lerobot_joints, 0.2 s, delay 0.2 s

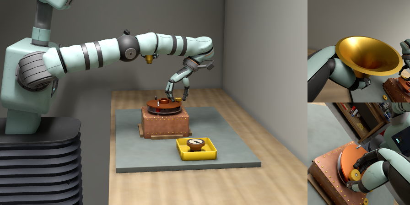R joints 119 16 -144 25 -87 164 -67, 571 -121 982, 0 0 -100, -98 -19 0, 29, tips 13 18 105, 20 61 105, 5 58 104. L joints 17 75 13 106 141 -56 50, 498 304 1078, 0 -95 -31, -100 0 0, 28, tips 13 -19 104, 20 -58 105, 5 -59 105. Torso joints 187. Base. Camera 349 -1661 1363, 8 97 -25, 100 -9 -1
{"right_j1.pos": 118.9, "right_j2.pos": 15.6, "right_j3.pos": -144.4, "right_j4.pos": 25.2, "right_j5.pos": -86.8, "right_j6.pos": 164.0, "right_j7.pos": -67.0, "right_grip.pos": 36, "right_thumb_x.pos": 12.8, "right_thumb_y.pos": 17.6, "right_thumb_z.pos": 104.6, "right_index_x.pos": 20.4, "right_index_y.pos": 60.8, "right_index_z.pos": 105.2, "right_middle_x.pos": 4.8, "right_middle_y.pos": 57.6, "right_middle_z.pos": 104.4, "left_j1.pos": 16.5, "left_j2.pos": 75.3, "left_j3.pos": 13.3, "left_j4.pos": 106.3, "left_j5.pos": 140.6, "left_j6.pos": -56.0, "left_j7.pos": 49.7, "left_grip.pos": 34, "left_thumb_x.pos": 13.0, "left_thumb_y.pos": -18.6, "left_thumb_z.pos": 104.3, "left_index_x.pos": 19.9, "left_index_y.pos": -58.2, "left_index_z.pos": 105.4, "left_middle_x.pos": 5.3, "left_middle_y.pos": -59.5, "left_middle_z.pos": 105.0, "t1.pos": 186.5, "forward.pos": 0.0, "left.pos": 0.0, "turn_left.pos": 0.0}

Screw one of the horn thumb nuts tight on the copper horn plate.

{"right_j1.pos": 127.0, "right_j2.pos": 23.7, "right_j3.pos": -124.8, "right_j4.pos": 56.5, "right_j5.pos": -100.6, "right_j6.pos": 130.9, "right_j7.pos": -71.9, "right_grip.pos": 39, "right_thumb_x.pos": 12.6, "right_thumb_y.pos": 17.2, "right_thumb_z.pos": 104.6, "right_index_x.pos": 20.4, "right_index_y.pos": 61.4, "right_index_z.pos": 105.2, "right_middle_x.pos": 5.8, "right_middle_y.pos": 62.4, "right_middle_z.pos": 105.3, "left_j1.pos": 16.5, "left_j2.pos": 75.2, "left_j3.pos": 13.2, "left_j4.pos": 106.3, "left_j5.pos": 140.6, "left_j6.pos": -56.0, "left_j7.pos": 49.7, "left_grip.pos": 16, "left_thumb_x.pos": 14.6, "left_thumb_y.pos": -30.8, "left_thumb_z.pos": 102.0, "left_index_x.pos": 19.1, "left_index_y.pos": -52.2, "left_index_z.pos": 103.8, "left_middle_x.pos": 5.3, "left_middle_y.pos": -53.4, "left_middle_z.pos": 102.9, "t1.pos": 187.4, "forward.pos": 0.0, "left.pos": 0.0, "turn_left.pos": 0.0}
